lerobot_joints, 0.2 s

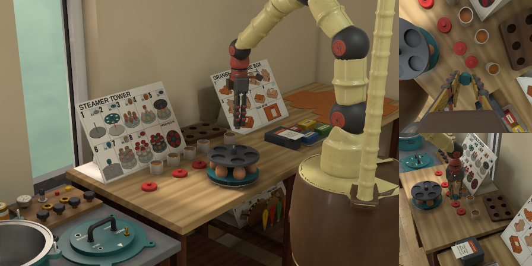R joints 38 6 31 96 0 46 -66, 447 -322 148, 0 -1 -100, 47 -88 1, 30. Torso joints 226. Base. Camera 75 1824 928, 22 -91 -36, -97 -24 0
{"j1.pos": 37.7, "j2.pos": 6.0, "j3.pos": 31.4, "j4.pos": 96.1, "j5.pos": -0.2, "j6.pos": 46.0, "j7.pos": -65.8, "grip.pos": 23, "t1.pos": 225.9, "forward.pos": 0.0, "left.pos": 0.0, "turn_left.pos": 0.0}

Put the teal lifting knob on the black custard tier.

{"j1.pos": 34.0, "j2.pos": 1.7, "j3.pos": 31.8, "j4.pos": 100.2, "j5.pos": 0.3, "j6.pos": 46.3, "j7.pos": -71.7, "grip.pos": 19, "t1.pos": 225.9, "forward.pos": 0.0, "left.pos": -0.1, "turn_left.pos": 0.0}
